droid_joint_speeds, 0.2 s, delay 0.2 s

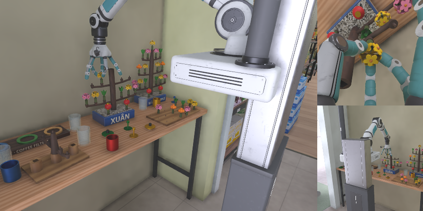R joints -5 49 80 0 51 16, 690 60 266, 0 0 -100, 98 -19 0, 25, tips 0 -19 145, 89 -29 145, 14 16 145, -12 17 145, -94 -31 143. Torso joints 849. Base. Camera -182 727 500, 56 -75 -34, -79 -61 5

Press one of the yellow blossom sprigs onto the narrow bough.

[0.00, -0.02, 0.01, 0.00, 0.01, 0.00, 0.93, 0.000, -0.015, 0.015, 0.000, 0.000, 0.000, 0.009, 0.010, 0.011, -0.015, 0.011, 0.013, 0.000, 0.000, 0.000, -0.001, 0.000, 0.000, 0.00]
